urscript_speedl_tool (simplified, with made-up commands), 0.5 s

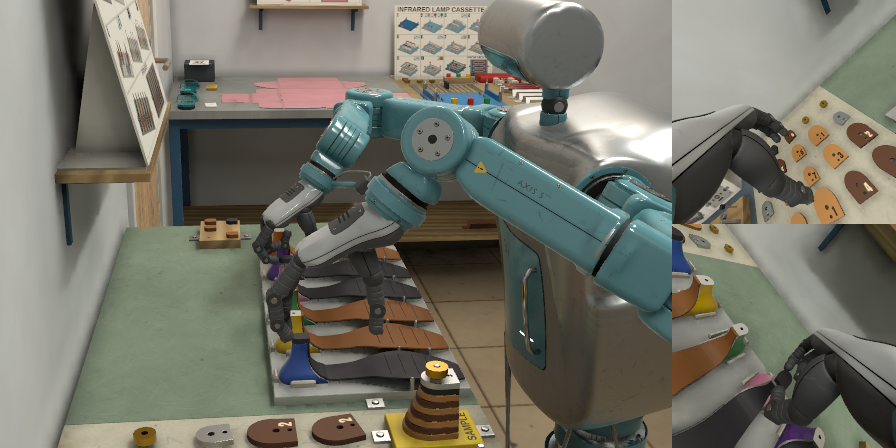R -73 529 1348, 0 100 0, -92 0 -39, 16, tips 17 25 106, 17 68 108, 6 43 70. L 1 395 836, 0 100 0, 99 0 12, 80, tips 15 1 125, 24 -94 125, 7 -94 125. Base. Camera 602, 1 32 95, 100 -2 0

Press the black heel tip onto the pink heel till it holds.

right: speedl(in_tool([-0.001, -0.001, -0.005, 0.00, 0.01, 0.55]), a=5)
right: rq_move(214)
right: set_thumb([0.000, 0.000, 0.000])
right: set_index([0.000, 0.000, 0.000])
right: set_middle([0.000, 0.000, 0.002])
left: speedl(in_tool([0.000, 0.000, 0.000, 0.00, 0.00, 0.00]), a=5)
left: rq_move(42)
left: set_thumb([0.000, 0.000, 0.000])
left: set_index([0.000, 0.000, 0.000])
left: set_middle([0.000, 0.000, 0.000])
set_base([0.000, 0.000, 0.000])
